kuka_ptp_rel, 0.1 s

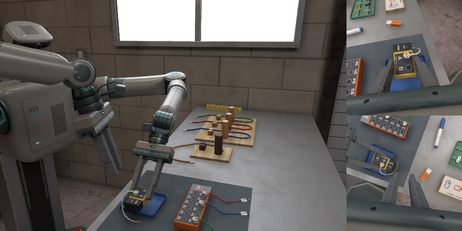R joints 138 33 -126 111 -66 62 41, 595 -157 195, 25 9 -96, 38 -92 1, 24. L joints 96 33 -104 108 103 -32 -15, 594 -50 50, 9 -73 -67, -99 -13 0, 49. Torso joints 598. Camera 1036 -621 550, -46 83 -32, 87 49 -2

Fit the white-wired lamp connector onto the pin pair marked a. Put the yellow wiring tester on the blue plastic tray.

R: PTP_REL {A1 -0.04, A2 -0.08, A3 -0.04, A4 -0.13, A5 0.01, A6 0.15, A7 -0.15}
L: PTP_REL {A1 -0.42, A2 0.47, A3 -0.25, A4 0.18, A5 -0.16, A6 0.25, A7 -0.49}
L: GRIP(39.2)
SET_torso({t1 1.0})
